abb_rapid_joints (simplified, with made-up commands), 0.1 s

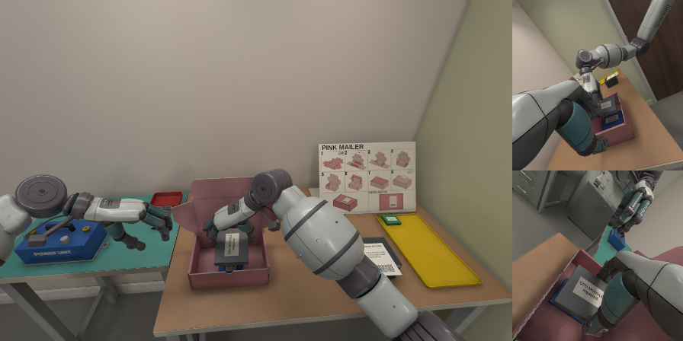R joints 66 10 -49 91 62 -80 -49, 676 171 117, 20 4 -98, -20 98 0, 97, tips 22 -1 154, 30 117 155, 6 117 154. L joints 19 68 1 112 114 -58 -56, 567 359 200, 15 -32 -94, -39 85 -35, 50, tips 21 -23 153, 30 -93 154, 6 -93 155. Torso joints 497. Base. Head 9 32. Camera 193 15 686, 83 14 -53, 16 -99 0
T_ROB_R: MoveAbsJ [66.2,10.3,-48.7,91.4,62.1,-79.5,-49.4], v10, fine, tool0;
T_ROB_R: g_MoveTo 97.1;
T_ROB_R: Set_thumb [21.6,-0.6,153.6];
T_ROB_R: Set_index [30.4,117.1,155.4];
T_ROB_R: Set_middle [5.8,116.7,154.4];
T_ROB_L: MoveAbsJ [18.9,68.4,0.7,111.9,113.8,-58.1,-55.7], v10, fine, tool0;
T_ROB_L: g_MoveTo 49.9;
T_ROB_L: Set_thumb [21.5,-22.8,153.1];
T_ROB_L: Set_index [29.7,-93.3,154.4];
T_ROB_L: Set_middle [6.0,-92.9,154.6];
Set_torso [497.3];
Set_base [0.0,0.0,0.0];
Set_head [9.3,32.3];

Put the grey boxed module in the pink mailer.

T_ROB_R: MoveAbsJ [66.1,10.0,-48.8,91.3,61.9,-79.2,-49.2], v60, fine, tool0;
T_ROB_R: g_MoveTo 82.3;
T_ROB_R: Set_thumb [21.4,9.6,154.4];
T_ROB_R: Set_index [30.0,110.3,156.2];
T_ROB_R: Set_middle [5.8,112.5,154.5];
T_ROB_L: MoveAbsJ [18.8,68.4,0.8,112.0,113.8,-58.0,-55.7], v10, fine, tool0;
T_ROB_L: Set_thumb [21.3,-22.6,153.1];
T_ROB_L: Set_index [29.7,-93.4,154.4];
Set_base [0.1,0.0,0.0];
